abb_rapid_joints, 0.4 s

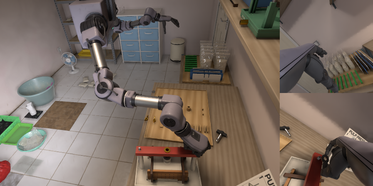R joints 17 53 68 50 -57 -1, 504 -686 192, 0 0 -100, 96 -29 -1, 12, tips 16 26 109, 22 63 109, 5 44 65, -12 42 58, -28 39 52. L joints -8 51 132 19 -57 39, 499 380 347, 43 0 -90, -90 0 -43, 96, tips 15 12 123, 26 -105 124, 5 -106 125, -16 -106 122, -40 -102 103. Torso joints 558. Base. Camera 347 -1158 872, -8 79 -61, 100 4 -8
T_ROB_R: MoveAbsJ [17.3,52.6,67.9,49.9,-56.6,-0.5], vmax, fine, tool0;
T_ROB_R: g_MoveTo 12.4;
T_ROB_R: Set_thumb [15.9,26.3,108.5];
T_ROB_R: Set_index [22.3,62.8,109.1];
T_ROB_R: Set_middle [5.0,44.4,64.6];
T_ROB_R: Set_ring [-11.7,42.2,57.6];
T_ROB_R: Set_little [-27.6,39.4,51.7];
T_ROB_L: MoveAbsJ [-7.6,51.1,132.4,18.7,-56.8,38.6], vmax, fine, tool0;
T_ROB_L: g_MoveTo 96.0;
T_ROB_L: Set_thumb [15.0,12.0,123.1];
T_ROB_L: Set_index [25.9,-105.4,124.4];
T_ROB_L: Set_middle [5.0,-106.2,125.3];
T_ROB_L: Set_ring [-16.1,-106.3,121.7];
T_ROB_L: Set_little [-39.7,-102.0,103.2];
Set_torso [557.8];
Set_base [0.0,0.0,0.0];

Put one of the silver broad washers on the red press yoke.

T_ROB_R: MoveAbsJ [18.6,50.8,68.1,47.4,-58.8,0.2], vmax, fine, tool0;
T_ROB_R: g_MoveTo 0.0;
T_ROB_R: Set_thumb [15.8,30.0,106.9];
T_ROB_R: Set_index [21.4,58.2,106.7];
T_ROB_R: Set_middle [5.0,44.5,64.6];
T_ROB_R: Set_ring [-11.6,42.2,57.5];
T_ROB_R: Set_little [-27.6,39.4,51.6];
T_ROB_L: MoveAbsJ [-7.7,51.1,132.4,18.7,-56.8,38.7], vmax, fine, tool0;
T_ROB_L: Set_thumb [15.0,11.9,123.1];
